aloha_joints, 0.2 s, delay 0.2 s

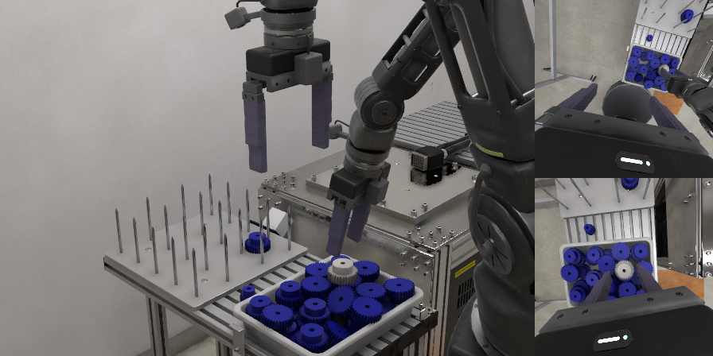R joints -31 40 -12 114 -35 25 44, 498 -39 134, 22 2 -98, 13 -99 0, 54. L joints -22 7 -5 108 -19 73 24, 436 154 368, 0 0 -100, 0 -100 0, 110. Torso joints 443. Camera -210 816 714, 67 -64 -39, -70 -72 -2
[-0.390, 0.122, -0.088, 1.876, -0.339, 1.269, 0.424, 1.00, -0.537, 0.695, -0.213, 1.998, -0.604, 0.436, 0.760, 0.49, 0.443]

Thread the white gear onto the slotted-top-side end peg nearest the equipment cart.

[-0.390, 0.122, -0.088, 1.876, -0.339, 1.269, 0.424, 1.00, -0.543, 0.743, -0.234, 1.996, -0.617, 0.388, 0.780, 0.49, 0.443]
